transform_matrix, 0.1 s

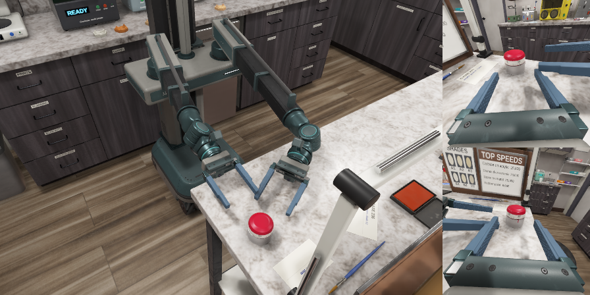R 872 -313 961, 99 -2 -15, -1 -100 4, 80. L 924 -243 941, 40 -89 -23, -91 -42 2, 80. Camera 1241 -611 1584, -61 39 -69, 54 84 0
right matrix: 0.148 -0.010 0.989 0.872 0.037 -0.999 -0.016 -0.313 0.988 0.039 -0.147 0.961; gripper: 0.080
left matrix: 0.116 -0.908 0.402 0.924 -0.203 -0.418 -0.885 -0.243 0.972 0.021 -0.233 0.941; gripper: 0.080

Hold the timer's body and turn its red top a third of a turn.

right matrix: 0.158 -0.002 0.987 0.845 0.067 -0.998 -0.012 -0.314 0.985 0.068 -0.157 0.959
left matrix: 0.142 -0.907 0.396 0.928 -0.201 -0.418 -0.886 -0.241 0.969 0.046 -0.242 0.939
